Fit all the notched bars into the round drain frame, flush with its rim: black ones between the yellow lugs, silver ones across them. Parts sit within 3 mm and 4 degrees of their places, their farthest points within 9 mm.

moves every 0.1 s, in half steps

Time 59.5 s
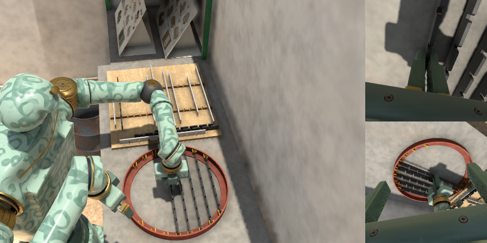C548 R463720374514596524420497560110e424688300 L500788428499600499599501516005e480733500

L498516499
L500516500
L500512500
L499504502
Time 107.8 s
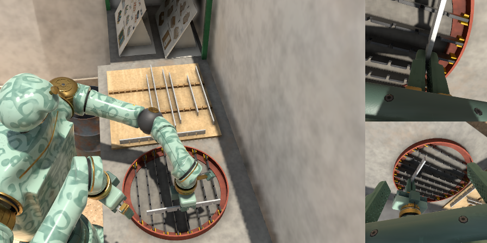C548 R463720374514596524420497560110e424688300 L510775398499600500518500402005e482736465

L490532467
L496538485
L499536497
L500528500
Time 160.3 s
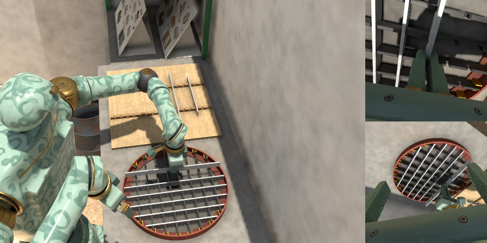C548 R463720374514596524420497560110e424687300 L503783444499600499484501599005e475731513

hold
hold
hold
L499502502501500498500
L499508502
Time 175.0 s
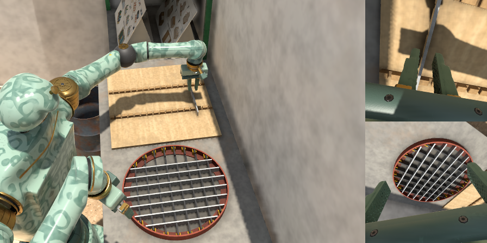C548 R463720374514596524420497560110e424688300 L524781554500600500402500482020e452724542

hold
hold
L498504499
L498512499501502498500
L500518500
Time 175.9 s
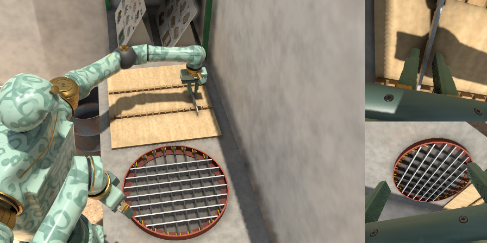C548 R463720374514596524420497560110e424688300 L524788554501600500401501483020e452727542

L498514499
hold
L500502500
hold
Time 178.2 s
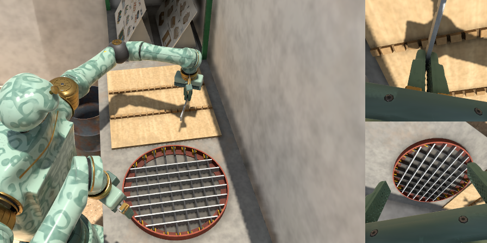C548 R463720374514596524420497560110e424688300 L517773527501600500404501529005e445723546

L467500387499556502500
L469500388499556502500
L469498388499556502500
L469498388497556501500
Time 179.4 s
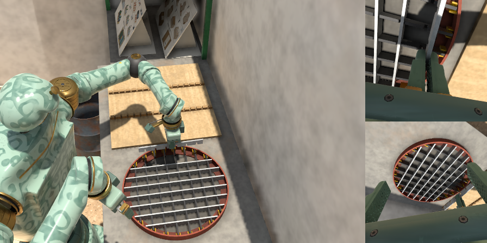C548 R463720374514596524420497560110e424688300 L500775466500600500482500598005e464728530

L496538489
L498536495500500500500
L498530499
L498516499
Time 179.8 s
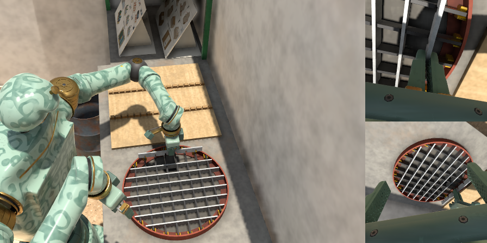C548 R463720374514596524420497560110e424688300 L500783464500600499484501599005e464732529

hold
hold
hold
L499502502
L497506501502500501500
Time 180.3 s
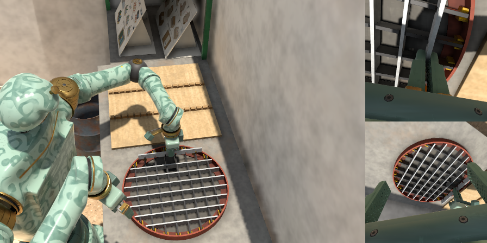C548 R463720374514596524420497560110e424688300 L500784464500600499483501599005e464733529

L497510501
L497512501
L499514502
L499514502
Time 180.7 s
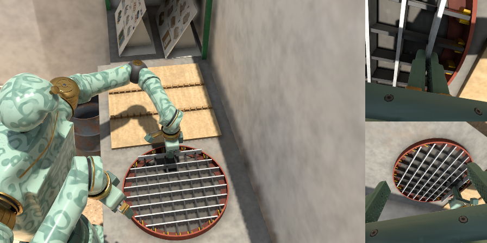C548 R463720374514596524420497560110e424688300 L499787464500600500483500599005e464734529

L499516502
L499516502
L500516500
L500514500
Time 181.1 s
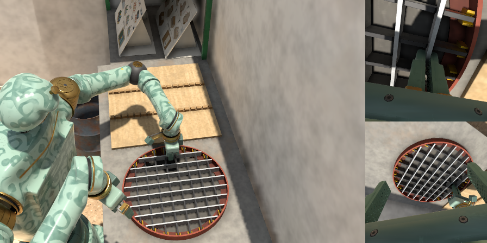C548 R463720374514596524420497560110e424688300 L500791464500600500483500599005e464736529

hold
hold
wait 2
L498500499500500500515
hold
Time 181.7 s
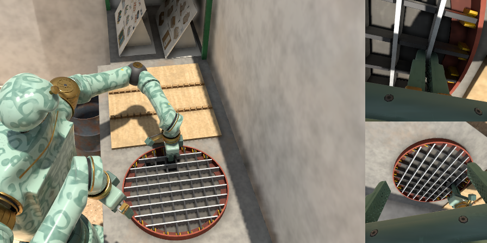C548 R463720374514596524420497560110e424688300 L500792464500600500484500599006e464736529

hold
hold
L499494502
L499484502
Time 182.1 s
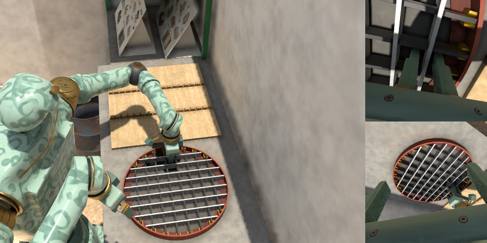C548 R463720374514596524420497560110e424688300 L500792464500600500484500599020e464736529

L498468499
L498452499
L496438500500500500540
L488432501500500500540
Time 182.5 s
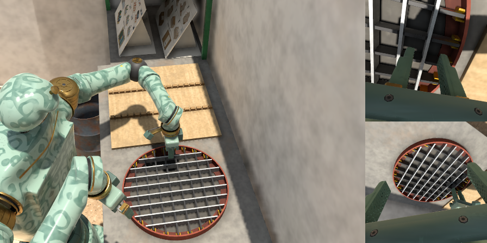C548 R463720374514596524420497560110e424688300 L499781464500600500484500599049e464731529

L477428503500500500536
L463422503
L456422506
L456432506499500502500
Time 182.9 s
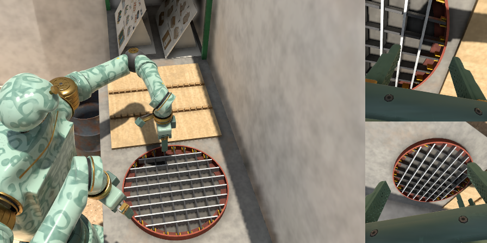C548 R463720374514596524420497560110e424688300 L491765465500600500484500599070e463722532

L464448506
L477464503
L486480502
hold
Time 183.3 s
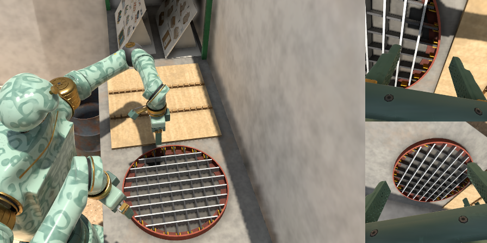C548 R463720374514596524420497560110e424688300 L487759466500600500484500599070e461717534

L497498501500500500500
hold
hold
hold
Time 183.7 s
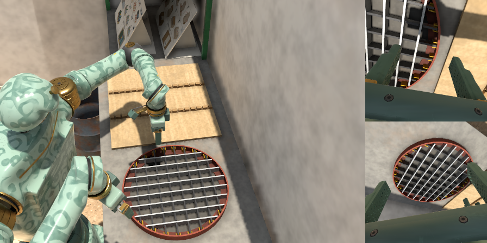C548 R463720374514596524420497560110e424688300 L487759466500600500484500599070e461717534

hold
hold
hold
hold
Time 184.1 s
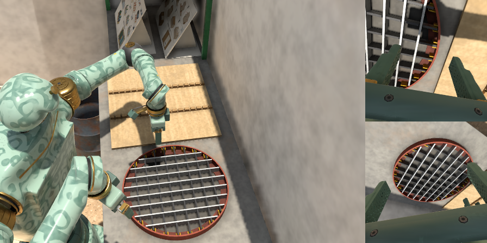C548 R463720374514596524420497560110e424688300 L487759466500600500484500599070e461717534

done
